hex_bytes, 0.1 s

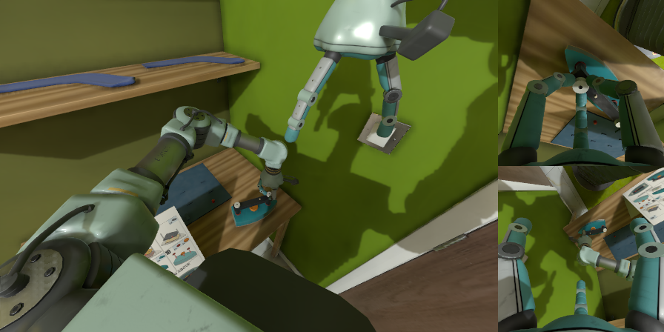R 129 134 251, 0 100 0, -91 0 42, 142, tips 0 -82 147, 71 41 147, -71 41 147. L 90 597 437, 0 100 0, 17 0 -99, 20, tips 0 17 146, 16 -9 146, -16 -9 146. Base. Camera 720, 0 70 72, 100 0 0

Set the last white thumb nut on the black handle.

800800800800800800000800800800800800800800800800801803806800800800F78800800800800800800800800800800800800
